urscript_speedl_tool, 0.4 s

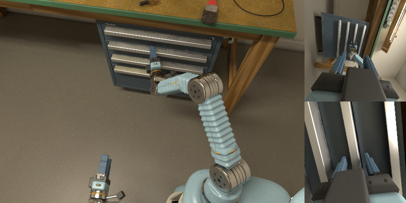R -9 975 813, -16 0 99, 0 -100 0, 55. L -198 974 253, 11 0 99, 0 -100 0, 55. Camera 1053, -1 88 47, 100 1 0

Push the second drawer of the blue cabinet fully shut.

speedl(in_tool([-0.001, 0.003, -0.135, 0.00, -0.01, 0.00]), a=5) # right
rq_move(106) # right
speedl(in_tool([0.000, 0.000, 0.000, 0.00, 0.00, 0.00]), a=5) # left
rq_move(106) # left
